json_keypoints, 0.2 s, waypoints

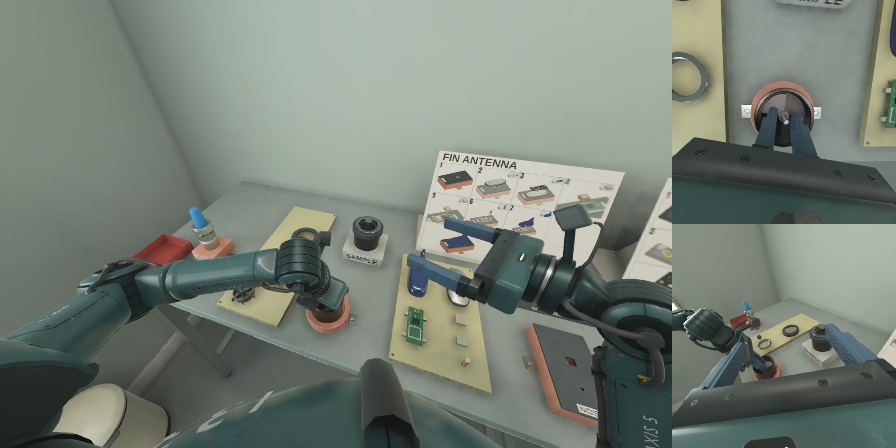R 390 -103 265, 58 79 -19, 81 -59 1, 110. L 384 79 64, 32 -11 -94, -34 -94 0, 20. Base. Camera 113 14 520, 75 12 -65, 16 -99 0
{"right": {"points": [320.5, -197.7, 288.6, 338.1, -64.5, 264.7, 442.9, -141.5, 266.2]}, "left": {"points": [345.5, 92.3, 176.9, 376.8, 60.4, 63.8, 390.2, 97.8, 63.9]}, "base": [0.0, 0.0, 0.000]}

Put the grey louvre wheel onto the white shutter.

{"right": {"points": [320.5, -197.8, 288.5, 338.1, -64.5, 264.7, 442.8, -141.6, 266.2]}, "left": {"points": [345.3, 92.8, 205.8, 376.6, 60.8, 92.7, 390.0, 98.2, 92.9]}}
